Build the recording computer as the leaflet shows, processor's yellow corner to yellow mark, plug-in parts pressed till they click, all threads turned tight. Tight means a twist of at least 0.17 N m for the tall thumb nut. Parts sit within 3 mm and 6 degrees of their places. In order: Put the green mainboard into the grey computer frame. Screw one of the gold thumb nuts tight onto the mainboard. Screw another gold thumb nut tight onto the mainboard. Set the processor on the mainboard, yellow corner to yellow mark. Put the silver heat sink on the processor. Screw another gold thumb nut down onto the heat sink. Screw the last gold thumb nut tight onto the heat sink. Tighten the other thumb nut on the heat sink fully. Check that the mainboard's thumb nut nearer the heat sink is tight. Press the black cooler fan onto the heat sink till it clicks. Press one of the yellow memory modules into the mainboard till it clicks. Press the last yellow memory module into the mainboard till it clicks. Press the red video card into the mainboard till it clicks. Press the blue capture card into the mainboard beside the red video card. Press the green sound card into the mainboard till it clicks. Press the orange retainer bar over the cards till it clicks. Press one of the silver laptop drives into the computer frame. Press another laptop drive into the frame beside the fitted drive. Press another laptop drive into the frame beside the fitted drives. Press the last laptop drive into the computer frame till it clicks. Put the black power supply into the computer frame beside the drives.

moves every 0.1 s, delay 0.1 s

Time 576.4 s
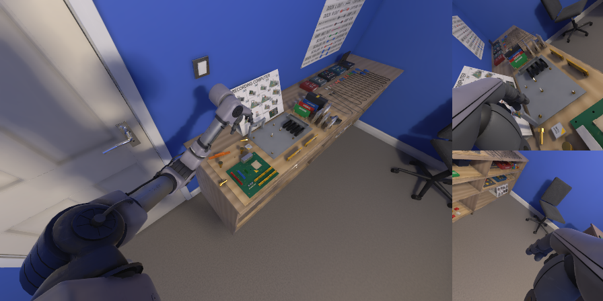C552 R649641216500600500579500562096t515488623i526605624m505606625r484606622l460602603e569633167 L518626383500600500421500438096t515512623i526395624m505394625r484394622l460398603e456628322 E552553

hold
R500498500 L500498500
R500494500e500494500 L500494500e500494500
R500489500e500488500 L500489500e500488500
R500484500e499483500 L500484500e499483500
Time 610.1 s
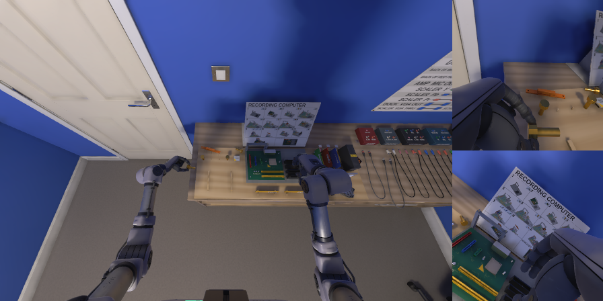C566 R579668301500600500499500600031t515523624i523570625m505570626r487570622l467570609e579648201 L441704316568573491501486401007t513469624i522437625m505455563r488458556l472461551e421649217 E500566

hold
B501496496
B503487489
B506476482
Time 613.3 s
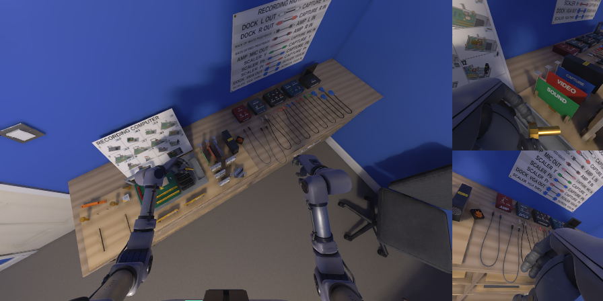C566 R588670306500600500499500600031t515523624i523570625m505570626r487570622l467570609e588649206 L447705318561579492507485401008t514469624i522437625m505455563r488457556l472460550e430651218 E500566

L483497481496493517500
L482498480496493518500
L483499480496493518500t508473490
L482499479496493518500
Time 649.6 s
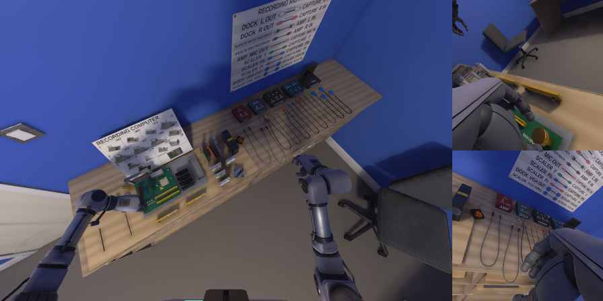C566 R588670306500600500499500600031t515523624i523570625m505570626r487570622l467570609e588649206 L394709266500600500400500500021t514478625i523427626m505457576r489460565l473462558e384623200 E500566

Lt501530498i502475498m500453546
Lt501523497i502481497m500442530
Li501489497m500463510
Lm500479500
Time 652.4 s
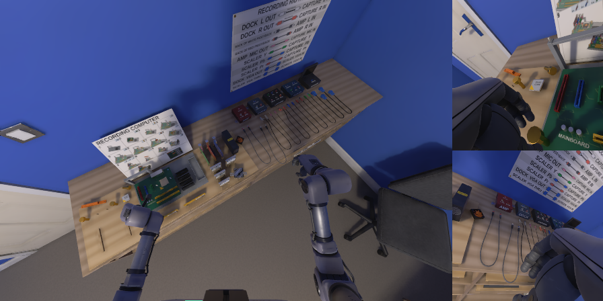C566 R588670306500600500499500600031t515523624i523570625m505570626r487570622l467570609e587649206 L393711265501600501599499488032t515476624i523430625m505430625r489460566l473462559e427646180 E500566

L501508501499455501500
L501505501499468501500
L500502501
L500501499499496500500
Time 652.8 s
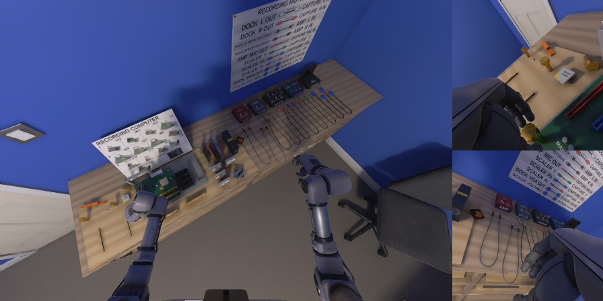C566 R588670306500600500499500600031t515523624i523570625m505570626r487570622l467570609e587649206 L394713265500600501593500538032t515476624i523430625m505429625r489460566l473462559e432651195 E500566

hold
hold
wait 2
L499500500500501500500t500498500i500502500m500502500
Lt500495500i500505500m500504500
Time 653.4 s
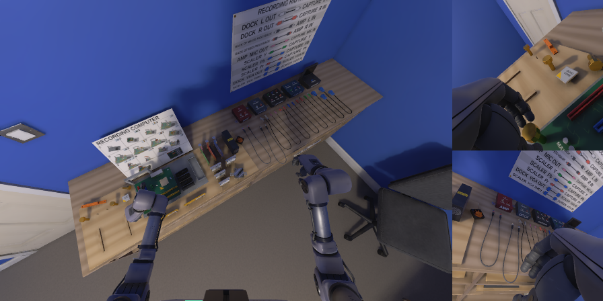C566 R588670306500600500499500600031t515523624i523570625m505570626r487570622l467570609e588649206 L394714265500600500591500541032t515476624i523430625m505429625r489460566l473462559e432651196 E500566

Lm500504500
Lt500495500i500505500m500504500
Lt500496500i500505500m500504500
L500500500500502500500t500501500i500505500m500504500
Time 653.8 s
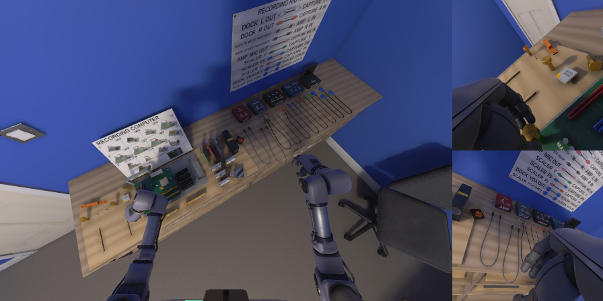C566 R588670306500600500499500600031t515523624i523570625m505570626r487570622l467570609e588649206 L393714265500600500592500540023t515472625i522435625m505434625r489460566l473462559e432651196 E500566

L500500500500512500500i500501500m500504500
L500501500500522500500m500505500
L501501500500527500500t500491498i500506499m500503499r500500499
L501500500500528500500t502474492i499514496m500509496r500500497l500500498
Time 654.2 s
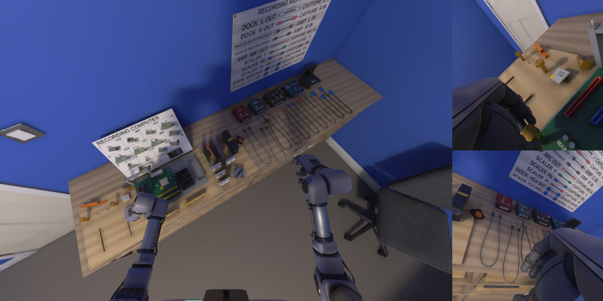C566 R588670306500600500499500600031t515523624i523570625m505570626r487570622l467570609e588649206 L393714265500600500597500525021t515473625i522436626m505438625r489460566l473462559e432650192 E500566

L501500500501528500500t504462484i498521492m500515492
L500500500501528500500t503470488i499518493m500513493r500500497l500500497
L500500500501529500500t503468486i498520492m500515493r500500497
L500500500500529500500t504464483i498522491m500516492r500500497l500500498
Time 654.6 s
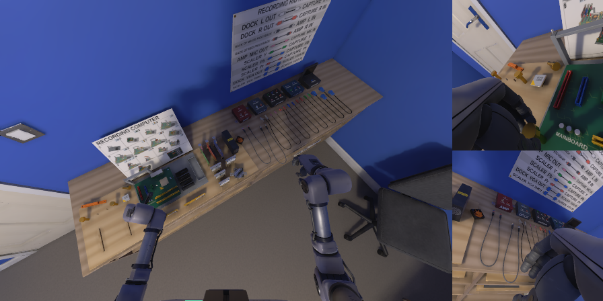C566 R588670306500600500499500600031t515523624i523570625m505570626r487570622l467570609e588649206 L394714265500600500599500484016t515469624i522437626m505439625r489460563l473462557e429647182 E500566

L500500500500529499500t504462481i498523490m500517491r500500497l500500498
L500500500500528499500t505461480m500518491r500500497l500500498
L499500500501528500500m500518490l500499498
L500500500501529500500r500499498l500499498
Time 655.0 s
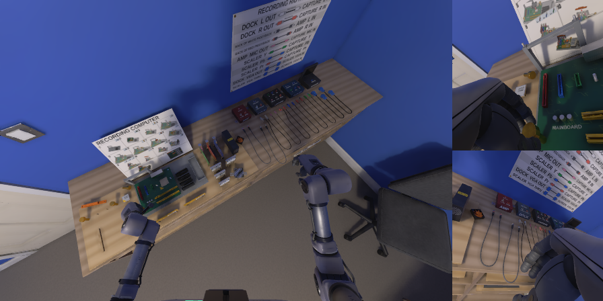C566 R588670306500600500499500600031t515523624i523570625m505570626r487570622l467570609e588649206 L394714265500600499584500445015t516469624i522437626m505439625r489460559l473462554e422641173 E500566

L500500500500529500500
L500500501500529499500
L500500501500529499500t502462480i498525489m500517491r500499499l500499499
L500500501500528500500
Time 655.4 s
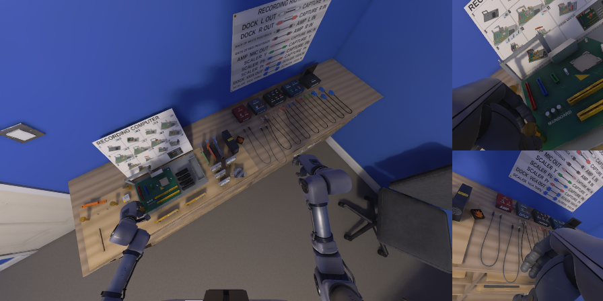C566 R588670306500600500499500600031t515523624i523570625m505570626r487570622l467570609e588649206 L393714265500600500554500416015t518468624i522436626m505440624r488459558l473461552e412634169 E500566

L501500501500528500500
L501500501500527499500t499462480m500515492r500499499l500499499
L501499501501522499500
L502499501501515500500
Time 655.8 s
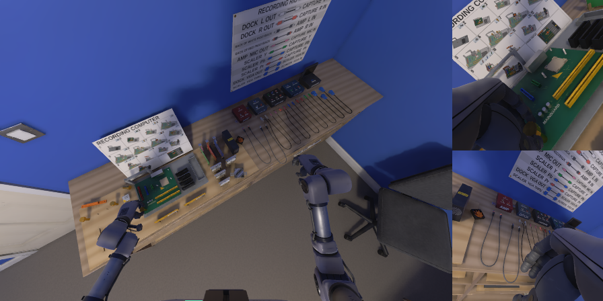C566 R588670306500600500499500600031t515523624i523570625m505570626r487570622l467570609e588649206 L393714265500600500517500401014t520468624i522437626m505441624r488458557l472460551e402628169 E500566

L502500501500511500500
L501500500500496500500
Lt497463481
hold
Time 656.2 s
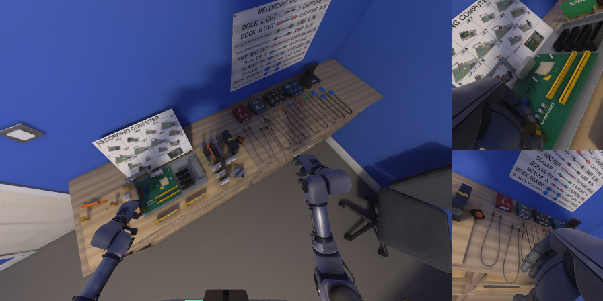C566 R588670306500600500499500600031t515523624i523570625m505570626r487570622l467570609e588649206 L393714265500600500503500400014t520468624i522437626m505441624r488458556l472459551e400626170 E500566

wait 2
Lt497478492i499515495m500509496
Lt500498500i500501500m500501500
Lt500501500i500499500m500499500
hold
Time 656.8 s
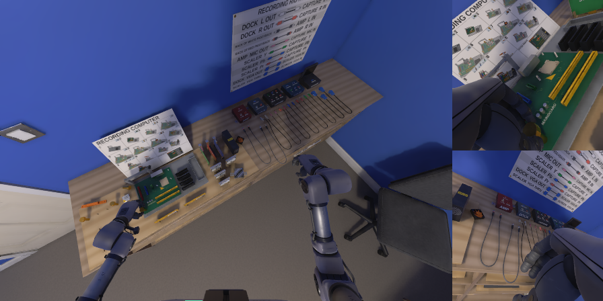C566 R588670306500600500499500600031t515523624i523570625m505570626r487570622l467570609e588649206 L393714265500600501510501400017t519470624i522435626m505440624r488458556l472459551e400627169 E500566

Lt499500499i500499499m500499499
Li500499500
Lt500503500i500496500m500496500
L500500500t498506500i500496500m500492501r500502504l500502504
Lt497505500m500491501r500501505l501503505
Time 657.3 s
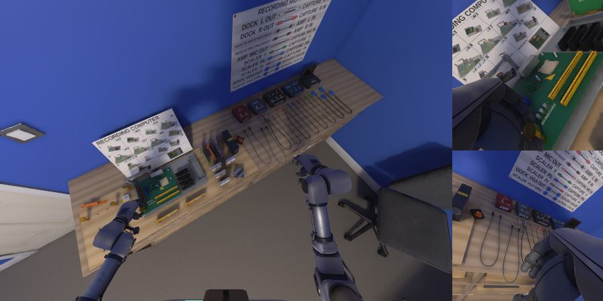C566 R588670306500600500499500600031t515523624i523570625m505570626r487570622l467570609e588649206 L393714265500600501509501400023t519472624i522432626m505436624r488458556l472460551e400627169 E500566

Lt497502501i500499500m500496501r500501505l501502506
L500500500500496500500t498500500m500501500r500501506l500501505
L501500501499488500500t499499500m500502500
L501500501499486500500t499497500i500505500m500502500r500501504l500500502
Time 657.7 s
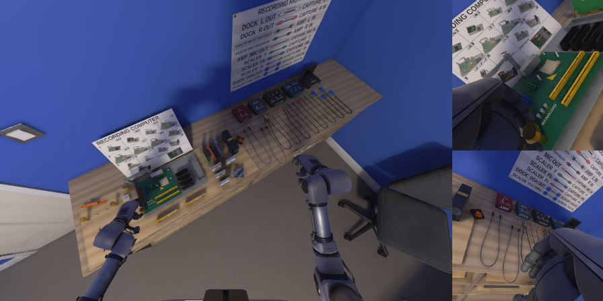C566 R588670306500600500499500600031t515523624i523570625m505570626r487570622l467570609e588649206 L393714265500600500514500401030t515476624i523430626m505431625r489460564l473462558e401627169 E500566

L501500501500492500500t500495500i499507499m500505500
Li499507499r500500501
Lt500496500i499506500m500505500
Lt500501500i500499500m500505500
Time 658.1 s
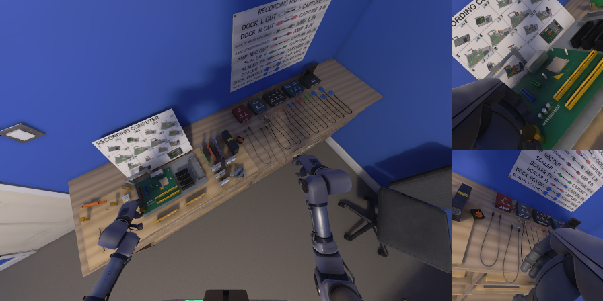C566 R588670306500600500499500600031t515523624i523570625m505570626r487570622l467570609e588649206 L394714265500600500524500403022t515472624i522436625m505435625r489460566l473462559e404629169 E500566

Li500499500m500505500
L500500500500504500500t500499500i500502500m500500499
L500500500500511500500t501484496i499510498m500506497r500500499l500500499
L500500499500516500500t502473491i499515495m500511495r500500497l500500497
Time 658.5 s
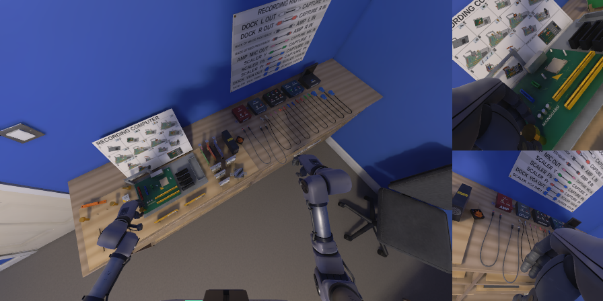C566 R588670306500600500499500600031t515523624i523570625m505570626r487570622l467570609e588649206 L394714265500600500520500402020t515473625i522437626m505438625r489460566l473462559e404629169 E500566

L500500500500519500500t503470489i499517494m500514494
L500500500500520500500t503468487i498519493m500515493r500500497l500500498
L500500500500520499500t502465484i498521492m500516492r500500497l500500498
L501500500500520499500t502461480i498523490m500517491r500500497l500500498
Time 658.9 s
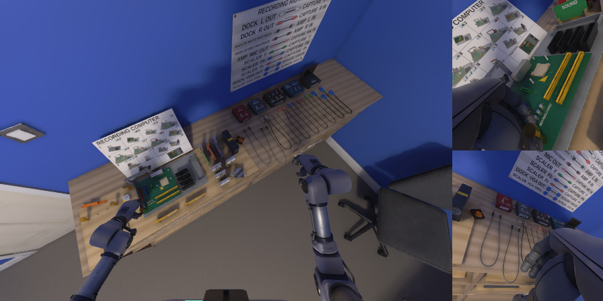C566 R588670306500600500499500600031t515523624i523570625m505570626r487570622l467570609e588649206 L393714265500600500493500400015t518469624i522438626m505440624r489460563l473462556e397625171 E500566

L501500500500520500500t501460479i498524489m500518491r500500497l500500498
L502500500500516500500t499460479i498525489m500517491r500499497l500499498
L502499500499509499500l500499498
hold
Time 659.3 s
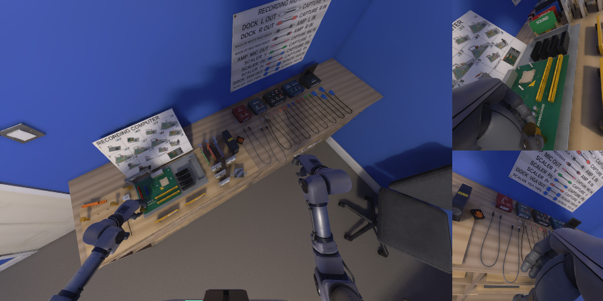C566 R588670306500600500499500600031t515523624i523570625m505570626r487570622l467570609e588649206 L393714265500600500469500405014t521468624i522437626m505441624r489460559l473462554e390620175 E500566

L502500500500501500500t497461480r500499498l500499498
hold
hold
L501500500500500500500t496461480m500516492r500499499l500499499
hold
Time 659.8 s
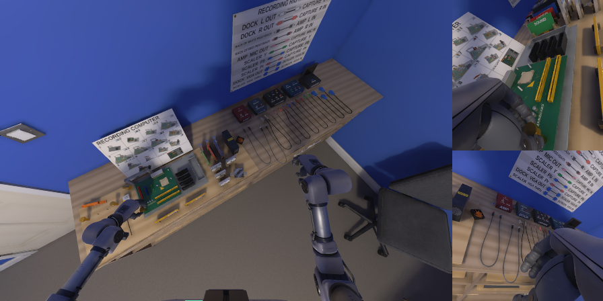C566 R588670306500600500499500600031t515523624i523570625m505570626r487570622l467570609e588649206 L393714265500600500469500405014t521468624i522437626m505441624r488458557l472461551e389620176 E500566

Lt495461480r500499499
hold
L500500500500500500500
Lt494461480
hold
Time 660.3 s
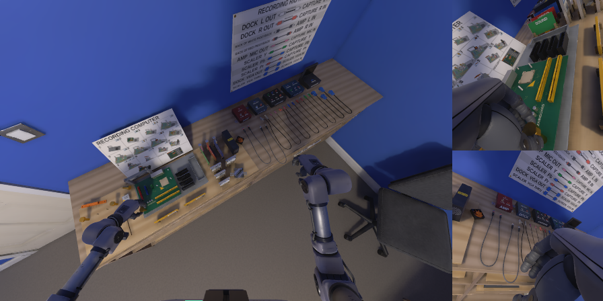C566 R588670306500600500499500600031t515523624i523570625m505570626r487570622l467570609e588649206 L393714265500600500470500405014t520468624i522437626m505441624r488457555l472460551e389620176 E500566

hold
Lt496470487i498520492m500512494
Lt498489497i500507498m500504498
Lt501500500i500499500m500499500
Lt500501500
Lm500499500
Lt499500500i500500499m500499500
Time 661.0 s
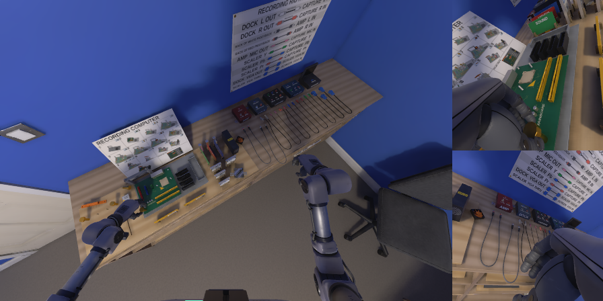C566 R588670306500600500499500600031t515523624i523570625m505570626r487570622l467570609e588649206 L393714265500600500470500405018t520470624i522435626m505440625r488457555l472460551e389620176 E500566

Lt499502500i500498500m500497500
Lt498505499i501494499m500493500r500501503l500501502
Lt497507499i501494500m500490500r500501505l500501504
Lt497504500i500496500m500493501r500501506l500501504
Li500499500m500497500r500501506l500501505
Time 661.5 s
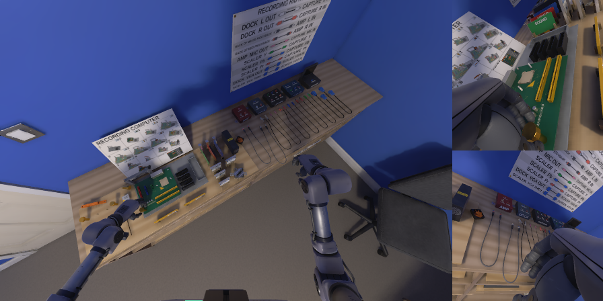C566 R588670306500600500499500600031t515523624i523570625m505570626r487570622l467570609e588649206 L393714265500600500469500405027t518474624i522431625m505434625r488458557l472460552e389620176 E500566

Li500501500r500501505l500501504
L500499500m500501500r500501504l500501504
L501496500500501500500t500499500
L502492500
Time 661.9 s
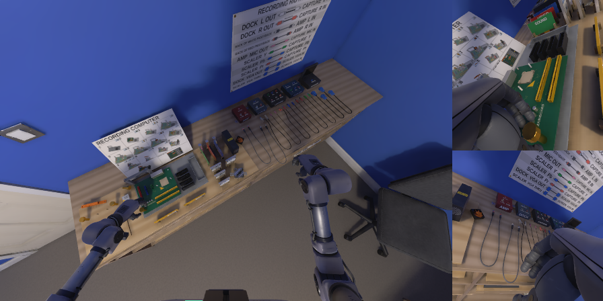C566 R588670306500600500499500600031t515523624i523570625m505570626r487570622l467570609e588649206 L393714265500600500469500405033t515478624i523429625m505429625r489459564l473462558e389619176 E500566

L501491500499501500500
L501492500
hold
hold
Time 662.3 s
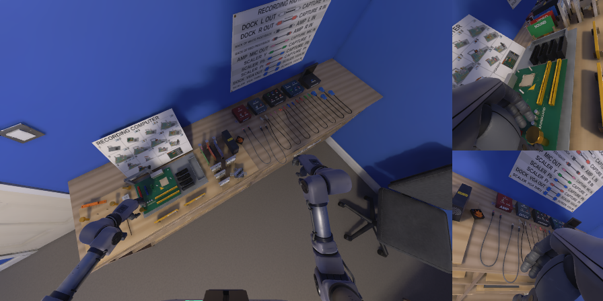C566 R588670306500600500499500600031t515523624i523570625m505570626r487570622l467570609e588649206 L394711265500600499468500405032t516477624i523430626m505430625r489460566l473462559e386616176 E500566

L500500500
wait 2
Lt499504501i500495501m500504498
Lt499514502i501484502m500517487
Lt499526501i502474501m500523470
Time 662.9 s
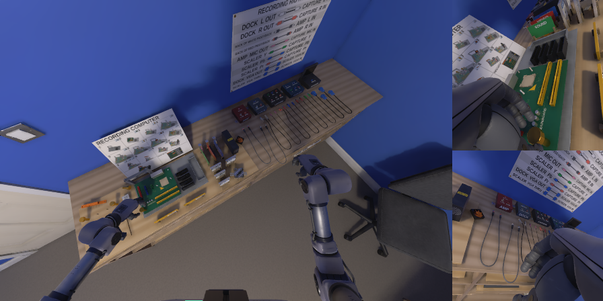C566 R588670306500600500499500600031t515523624i523570625m505570626r487570622l467570609e588649206 L394710265500600499468499405033t515478625i523429626m505431625r489460566l473462559e386616176 E500566

Lt500529498i502473498m500520457
Lt501521497i502482497m500510468
Lt501511497m500503484
Lm500501494
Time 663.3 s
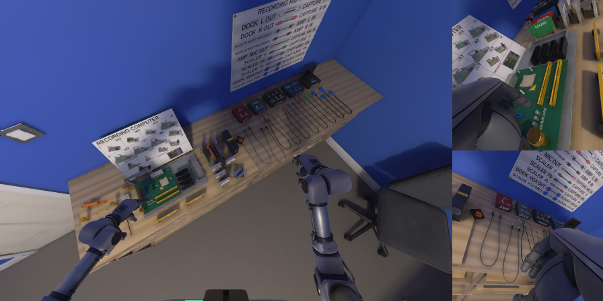C566 R588670306500600500499500600031t515523624i523570625m505570626r487570622l467570609e588649206 L394710265500600499468499405065t515508624i526398625m505457582r489460566l473462559e386616176 E500566

Lm500499496
Lt500494501i500501500m500499497
L496499501500495500500t500490501i500505501
L490498502500488500500t499488501i499508501
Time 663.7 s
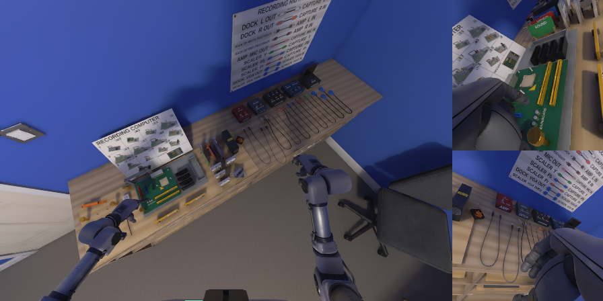C566 R588670306500600500499500600031t515523624i523570625m505570626r487570622l467570609e588649206 L394710265500600499468499405071t515512623i526395625m505457575r489460566l473462559e386616176 E500566

L483497502500480500500t500489500i499509500
L478497503500474500500t500489500i499510500
L476497503501470501500t500489500i499510500
L474496504501468501500t500489500i499510500
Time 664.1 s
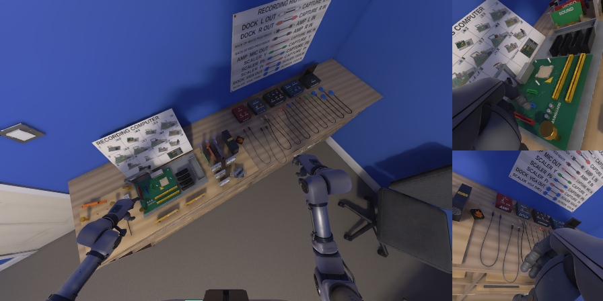C566 R588670306500600500499500600031t515523624i523570625m505570626r487570622l467570609e588649206 L387709266501600499494499400049t515496624i525407626m505456575r489460566l473462559e387617174 E500566

L474496504500468501500t500489500i499510500
L472496505500467501500t500490500i499510500
L473496505501467501500t500497500i499511500
L473496505501467501500i500505500
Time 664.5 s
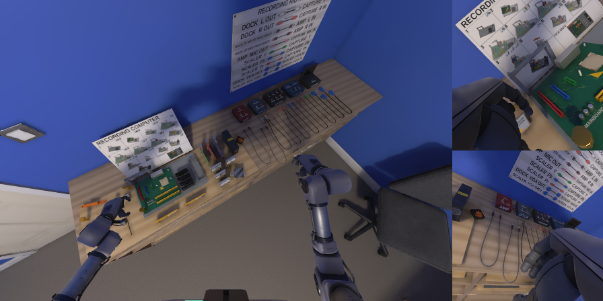C566 R588670306500600500499500600031t515523624i523570625m505570626r487570622l467570609e588649206 L376707268501600499538499408029t515482624i523420626m505456575r489460566l473462559e389619174 E500566

L474496505500468501500t500499500i500505500
L473495505500467500500t500498500
L473495504500467500500i500504500
L473495504499467501500t501488498i499513497m500500498r500500498l500500499
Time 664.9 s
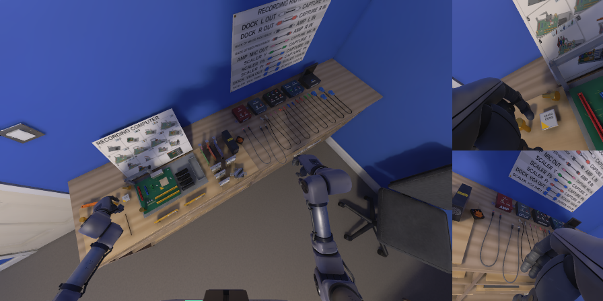C566 R588670306500600500499500600031t515523624i523570625m505570626r487570622l467570609e587649206 L367706270501600500573500431024t515481624i523427626m505456575r489460566l473462559e390623179 E500566

L474496505499467501500t500499500i500499500m500500499r500501500l500500501
L474497505499469501500i500496500m500500501r500500501
L477500503499473500500m500500501r500500501l500500501
L482504503499477500500
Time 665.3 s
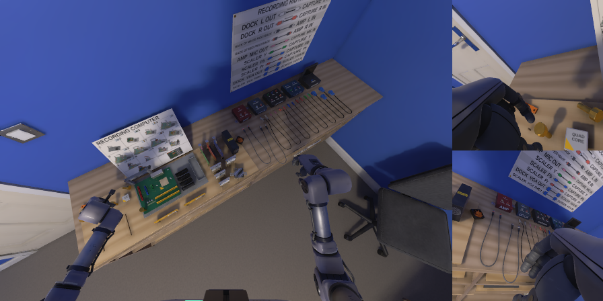C566 R588670306500600500499500600031t515523624i523570625m505570626r487570622l467570609e587649206 L354704272500600501597500477018t515477624i523430625m505456574r489460566l473462560e392628188 E500566

L490509502499486501500
L496512501
L499509499
L499503500500500500500
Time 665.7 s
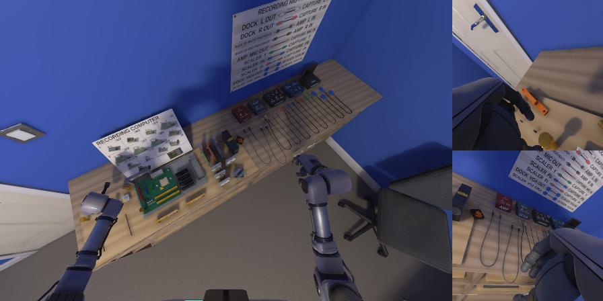C566 R588670306500600500499500600031t515523624i523570625m505570626r487570622l467570609e587649206 L349707273500600500600500499021t515479624i523428625m505456574r489460566l473462560e395634196 E500566

L500500500
hold
L500502499
L500508499500499500500
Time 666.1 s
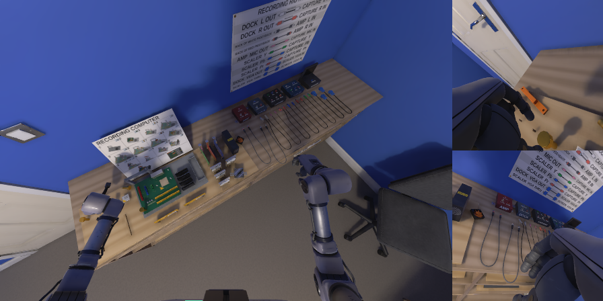C566 R588670306500600500499500600031t515523624i523570625m505570626r487570622l467570609e588649206 L349708273500600500600500499021t515479624i523428625m505456574r489460566l473462560e396634196 E500566

L500514499
L501518499
L500517499
L500516499
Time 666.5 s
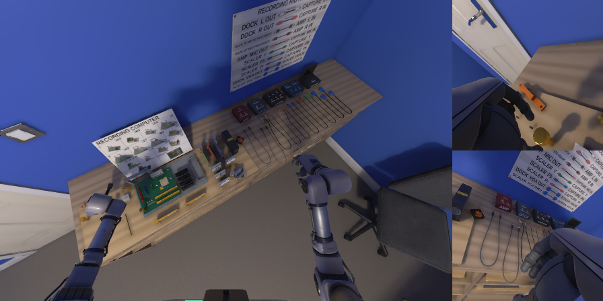C566 R588670306500600500499500600031t515523624i523570625m505570626r487570622l467570609e587649206 L349713272500600500600500500021t515479624i523428625m505456574r489460566l473462560e399637198 E500566

L500513500
L500508500
L500503500500500501500
hold
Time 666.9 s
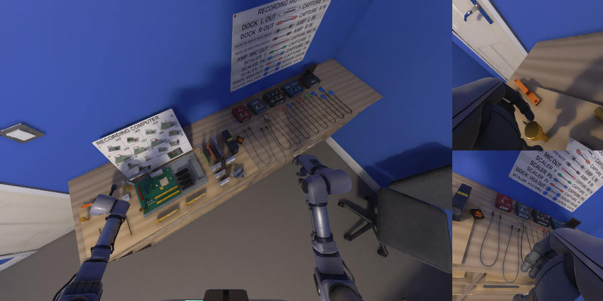C566 R588670306500600500499500600031t515523624i523570625m505570626r487570622l467570609e587649206 L349718272500600500600500500021t515479624i523428625m505456574r489460566l473462560e402639200 E500566

Lt500498500
Lt500495500i500503500
hold
Lt500496500i500503500
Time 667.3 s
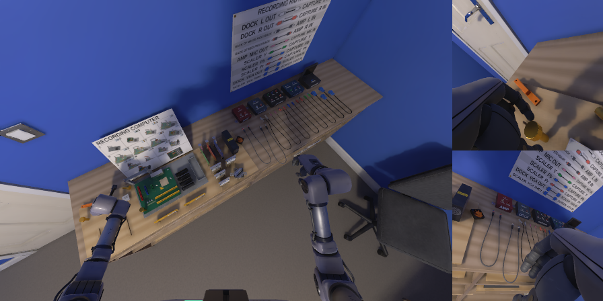C566 R588670306500600500499500600031t515523624i523570625m505570626r487570622l467570609e588649206 L349718272500600500600500500019t515477624i523429625m505456574r489460566l473462560e402639201 E500566

Lt500496500i500503500
Li500503500
Lt500496500i500503500
Lt500496500i500503500
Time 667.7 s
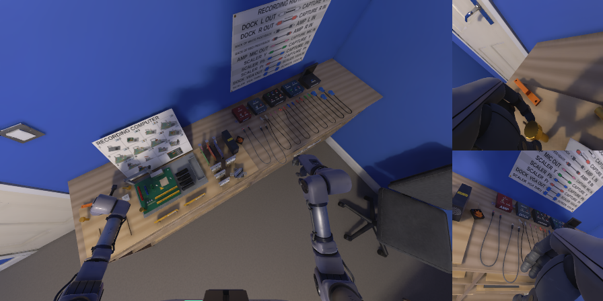C566 R588670306500600500499500600031t515523624i523570625m505570626r487570622l467570609e588649206 L349718272500600500600500500012t515472624i522433625m505456574r489460566l473462560e402639201 E500566

Li500501500
Lt500493498i499507498m500500499r500500499l500500499
Lt502484494i499517494m500500497r500500497l500500497
Lt503477491i498524490
Li498523491m500500497r500500497l500500497
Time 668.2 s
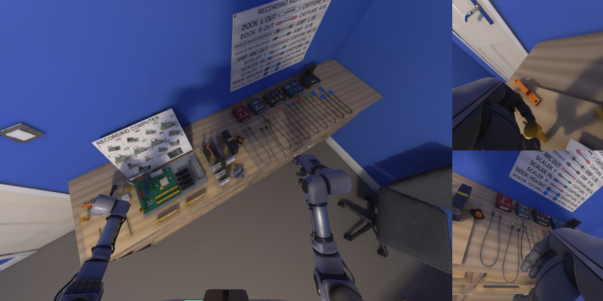C566 R588670306500600500499500600031t515523624i523570625m505570626r487570622l467570609e588649206 L349718272500600500600500500009t515469624i522434625m505456574r489460565l473462559e402639200 E500566

Lt504478492i498523491m500500497r500500497l500500498
Lm500500497l500500498
Lm500500497r500500497l500500498
hold
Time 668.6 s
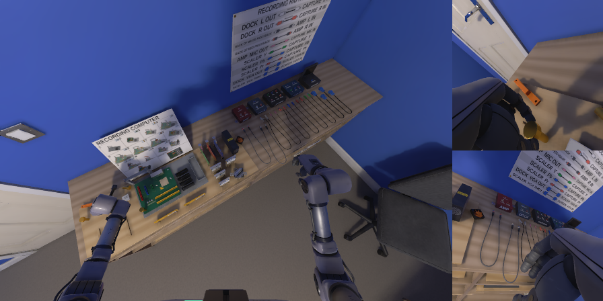C566 R588670306500600500499500600031t515523624i523570625m505570626r487570622l467570609e588649206 L349718272500600500600500500007t513468623i522436625m505456570r489460561l473462556e402639201 E500566

L500498500t506477492m500500497r500499497l500499498
L500490500
L501481501m500500497r500499498l500499498
L510476508
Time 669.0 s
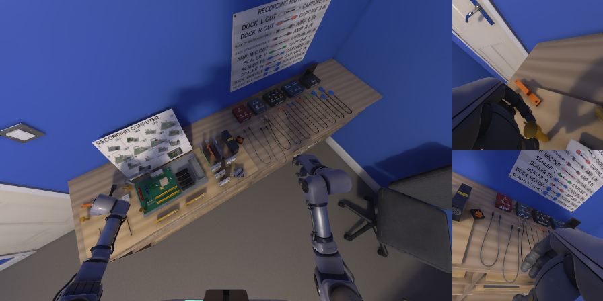C566 R588670306500600500499500600031t515523624i523570625m505570626r487570622l467570609e588649206 L349717272500600500600500500007t513468624i522436625m505456566r488459558l473461553e401639200 E500566

L522475517
L534480526m500499498r500499499l500499499
L540486531
L544488534
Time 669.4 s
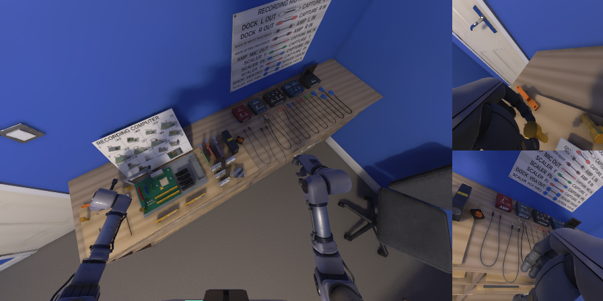C566 R588670306500600500499500600031t515523624i523570625m505570626r487570622l467570609e588649206 L357707278499600500600501500007t514468624i522436625m505456564r488458556l472461552e402639200 E500566

L544488533
L545487533
L545487533
L543488532
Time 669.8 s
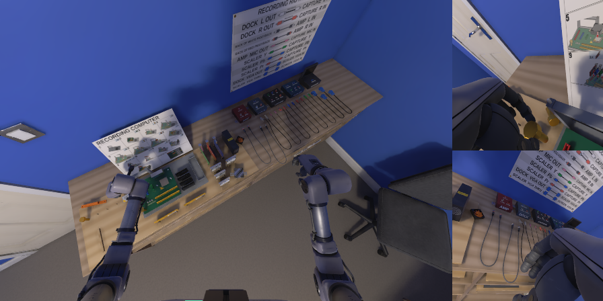C566 R588670306500600500499500600031t515523624i523570625m505570626r487570622l467570609e587649206 L373702290499600500600501500007t514468624i522436625m505455562r488458556l472460551e418648211 E500566

L543488533
L543488533
L543488533
L542491532
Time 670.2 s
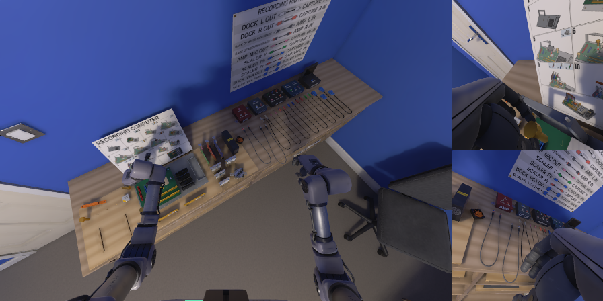C566 R588670306500600500499500600031t515523624i523570625m505570626r487570622l467570609e587649206 L394696306499600500600501500007t514468624i522436625m505455562r488458556l472460551e435651225 E500566

L539495529t507477492r500499500
L533505524
L526515520
L518526513500500499500
